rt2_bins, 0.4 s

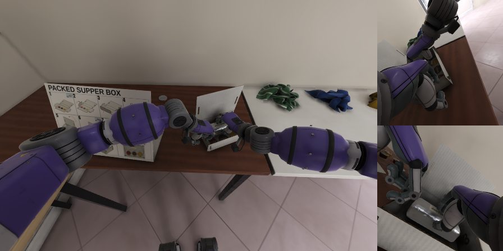R 532 -198 856, 43 14 -89, 85 25 45, 31, tips 15 23 124, 21 69 125, 4 69 125, -12 70 121. L 448 -91 860, -1 3 -100, -30 95 3, 14, tips 17 -26 106, 17 -67 107, 6 -44 74, -10 -40 66. Base. Head -5 50. Camera 155 -7 1328, 64 -6 -77, -9 -100 0

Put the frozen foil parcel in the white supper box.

0 133 129 127 128 128 128 179 128 129 128 128 128 128 128 128 128 128 128 128 128 128 128 128 128 128 215 128 128 128 128 128 128 128 128 128 128 128 128 128 128 128 128 128
